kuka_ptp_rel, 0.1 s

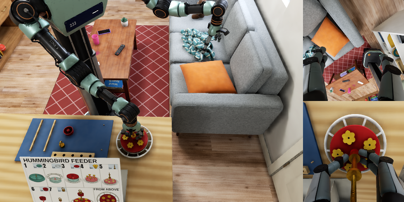R joints 35 -7 50 -6 -87 -37, 592 -181 81, -4 0 -100, 75 66 -3, 24, tips 0 -20 144, 12 20 145, -12 21 146. L joints 45 31 59 23 -106 74, 598 486 276, 0 0 -100, 0 -100 0, 126, tips 0 75 145, 12 -74 147, -12 -74 147. Torso joints 932. Base. Camera 1045 -491 1111, -42 43 -80, 74 67 -3

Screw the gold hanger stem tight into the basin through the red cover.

R: PTP_REL {A1 0.06, A2 -0.11, A3 -0.04, A4 -0.25, A5 0.05, A6 -11.51}
R: GRIP(23.2)
